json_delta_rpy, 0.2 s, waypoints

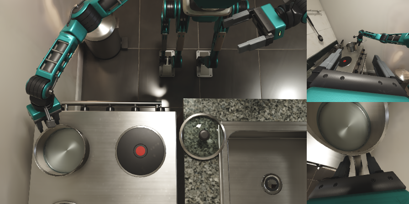R 566 -620 981, 44 -16 -88, 51 -76 40, 50. L 335 -9 1242, 31 -94 -14, -90 -24 -36, 94. Camera 671 -241 1975, -19 0 -98, -1 100 0

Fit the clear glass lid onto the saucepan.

{"right": {"position": {"x": -18.6, "y": 8.6, "z": 37.0}, "rotation": {"roll": 0.1, "pitch": 0.0, "yaw": 0.0}}, "left": {"position": {"x": -0.3, "y": 0.1, "z": 0.2}}}
